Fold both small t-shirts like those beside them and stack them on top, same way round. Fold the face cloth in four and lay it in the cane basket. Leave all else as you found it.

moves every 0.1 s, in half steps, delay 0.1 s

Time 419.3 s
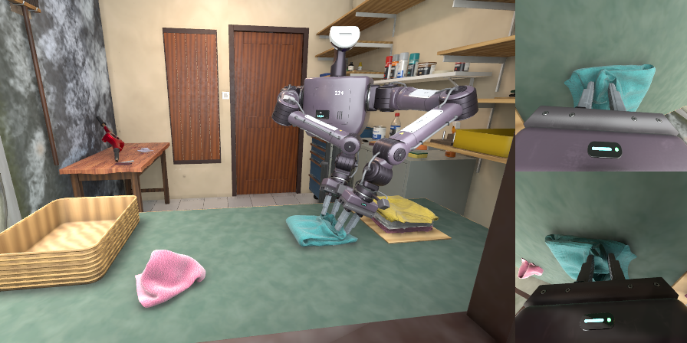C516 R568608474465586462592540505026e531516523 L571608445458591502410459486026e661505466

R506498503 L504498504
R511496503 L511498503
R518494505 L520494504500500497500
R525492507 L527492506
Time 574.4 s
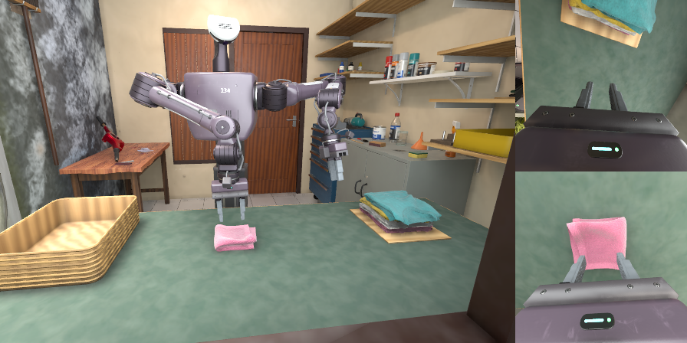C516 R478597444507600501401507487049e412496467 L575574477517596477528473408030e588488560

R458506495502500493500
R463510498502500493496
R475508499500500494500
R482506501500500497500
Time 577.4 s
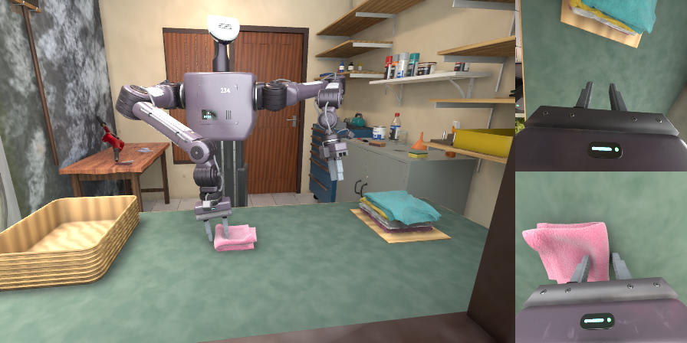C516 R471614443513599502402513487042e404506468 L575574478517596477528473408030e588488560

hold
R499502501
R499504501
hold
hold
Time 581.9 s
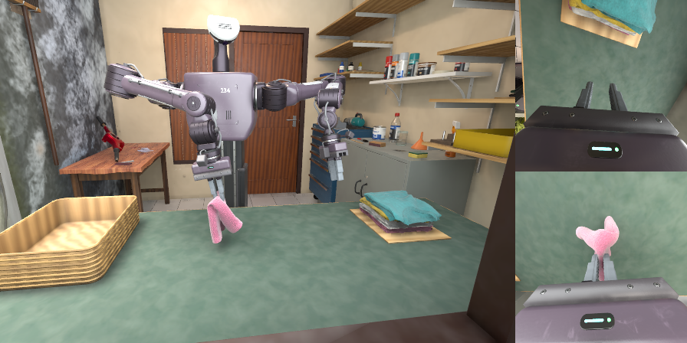C516 R472578441517598503402517498009e394489469 L575574477517596477528473408030e588488560

R479482498503510500500
R485488498501508499500
R492492500
R496496501500502500500
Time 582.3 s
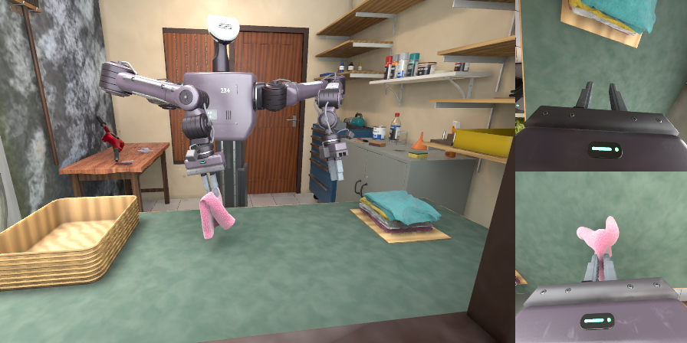C516 R468576440518598503402518504009e391489470 L575574477517596477528473408030e588488560

hold
hold
hold
hold
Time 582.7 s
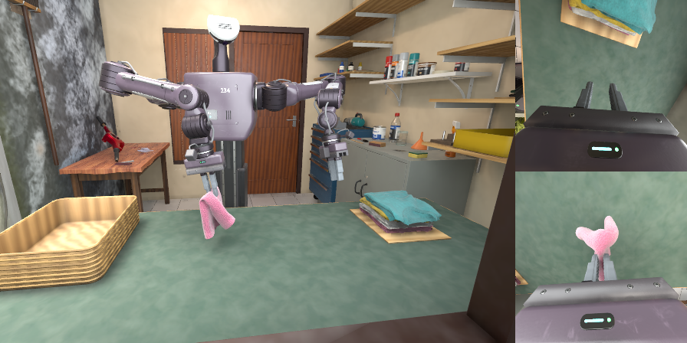C516 R468576440517598503402517504009e391488470 L575574477517596477528473408030e588488560

hold
hold
hold
R490494501500502500500
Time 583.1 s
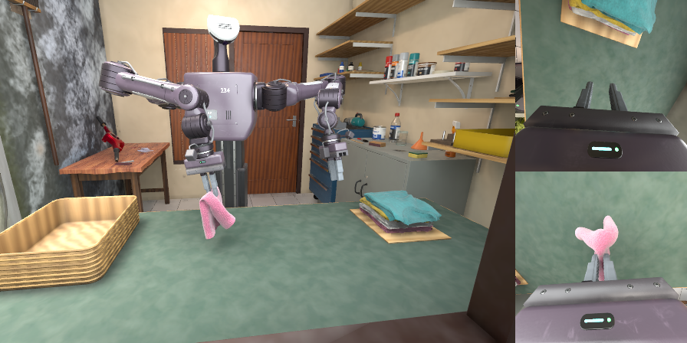C516 R468576440517598503402517504009e391488470 L575574477517596477528473408030e588488560

R480486499500506500500
R472478496500510500500
R464472493499512501500
R455468492499514501500
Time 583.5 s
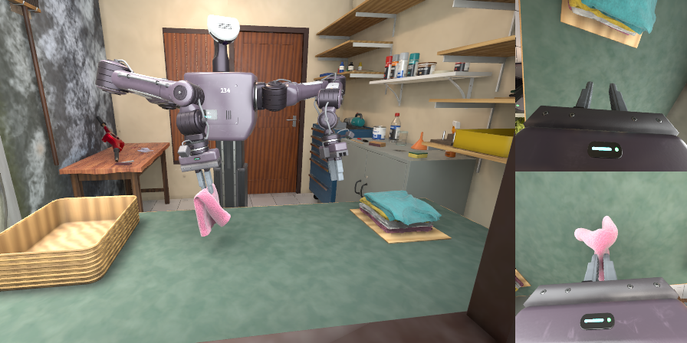C516 R463571439517599501402517510009e387486471 L575574477517596477528473408030e588488560

R448464490499516501500e465476518
R444464489499516501500
R444464489497518503500e468472521
R444466489499520501500e472464523
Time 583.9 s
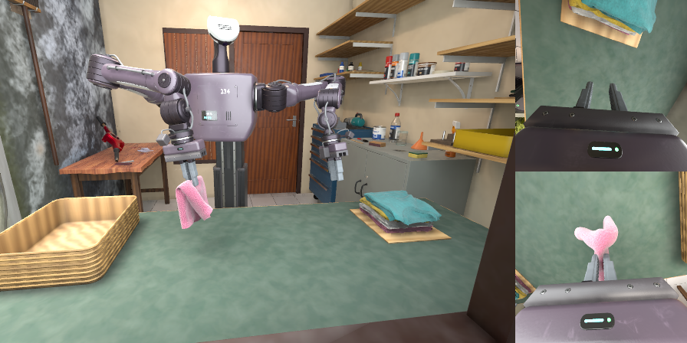C516 R451564436516599497404516522009e378481476 L575574477517596477528473408030e588489560

R443472487499520501500
R440476487499520501500
R440480487499522501500
R437484487499524501500e473480524
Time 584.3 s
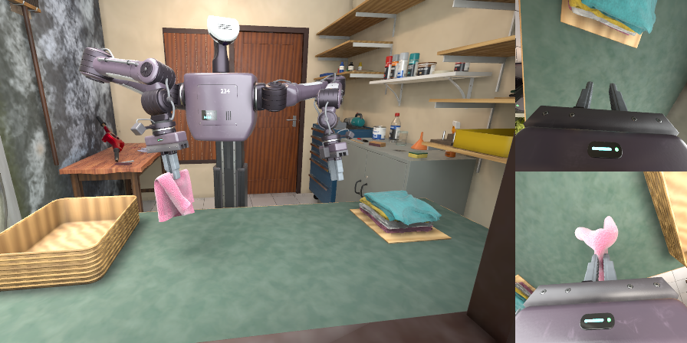C516 R437558432514599494409515538008e370477481 L575574477517596477528473408030e588489560

R437490487499524501500e476478524
R437492487499524501500e472492523
R440494487499526501500e474500519
R441494486499526501500
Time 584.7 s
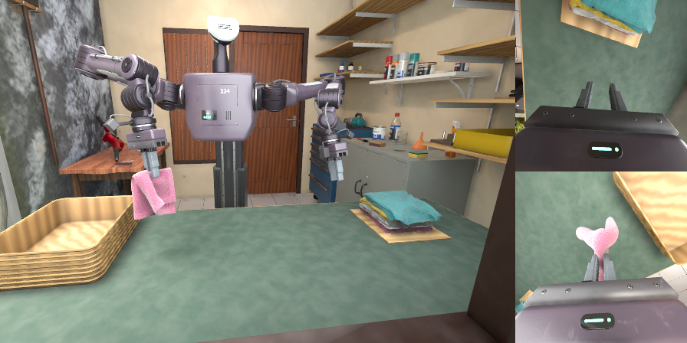C516 R423557429512599490418515555008e364475487 L575574478517596477528473408030e588489560

R443494487497526500500
R443496487497526500500
R444496489500526500500
R445496488500524500500
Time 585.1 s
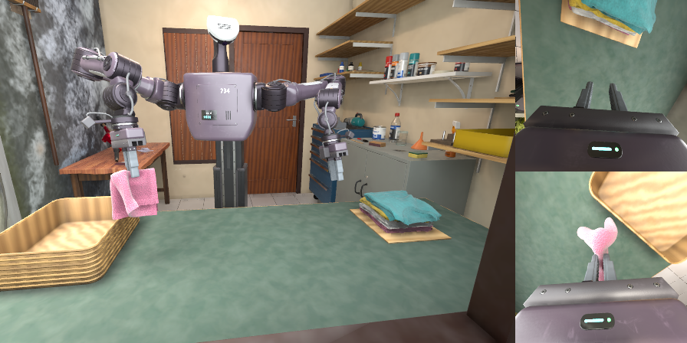C516 R411556426510599487429516569008e359476491 L575574478517596477528473408030e588489560

R445496488497524500500
R445496488497526500500
R444496489499526499500
R443498487499526499500
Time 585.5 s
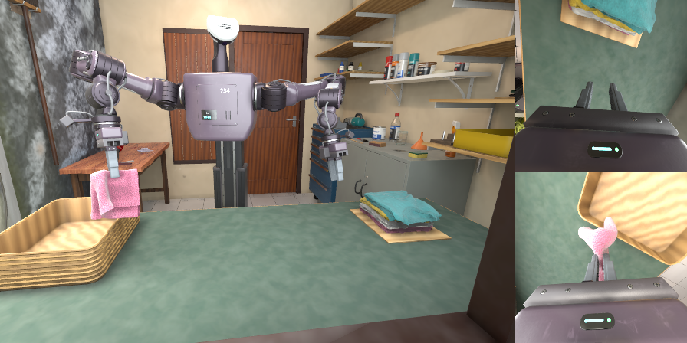C516 R401555423508599485442517579008e354477494 L575574477517596477528473408030e588489560

R444498486497526497500e488502514
R443498485496524498500
R440498484496524498500
R438502486497526497500
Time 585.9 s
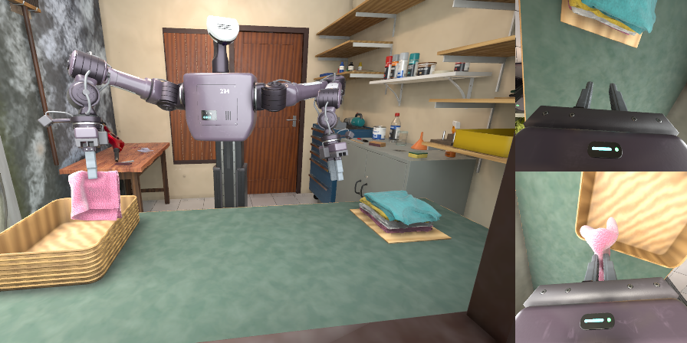C516 R388555419506598481458520588008e351478498 L575574477517596477528473408030e588489560

R439506483497526497500
R439510483497526497500
R439514483497524497500
R441518483496522498500
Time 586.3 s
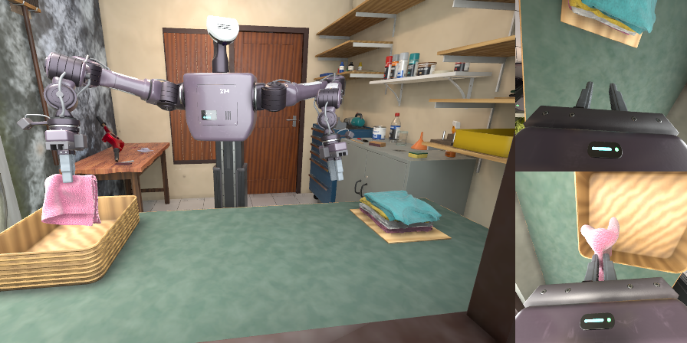C516 R373558414504598478477522595008e349481500 L575574477517596477528473408030e588489560

R444522483496522498500
R457536488496516498500
R471548492496510498500
R485558495
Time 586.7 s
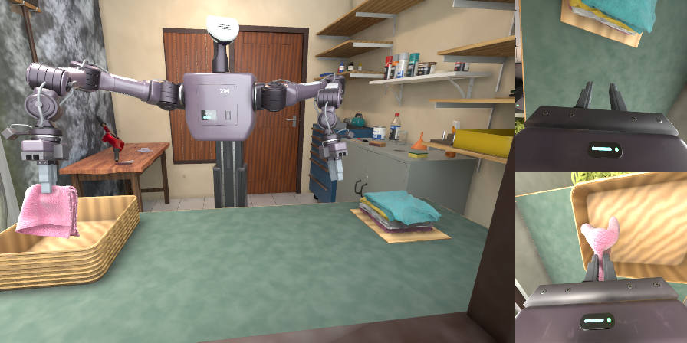C516 R365566412503597476487524596008e347486500 L575574477517596477528473408030e588489560

R493558498497502500500
R499554501
R500546503
R500534500
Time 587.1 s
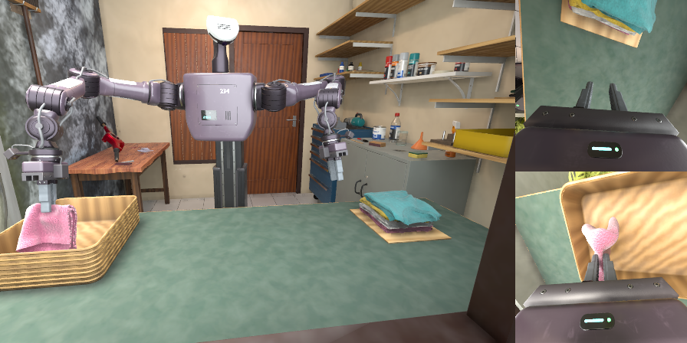C516 R364579411503597475487525596008e347491499 L575574477517596477528473408030e588489560

R500524500499500499500
R500512503
hold
hold
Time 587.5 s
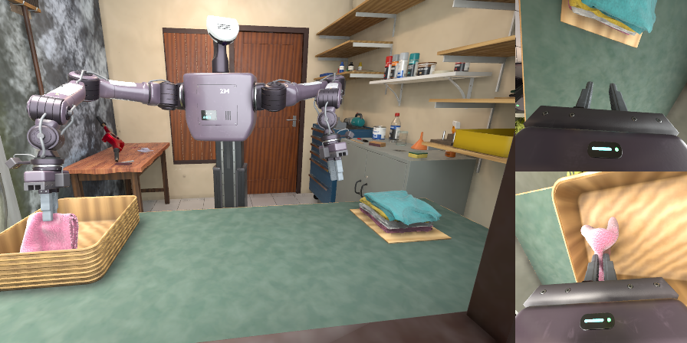C516 R364582411503597475487525596008e347493499 L575574477517596477528473408030e588489560

hold
hold
hold
hold
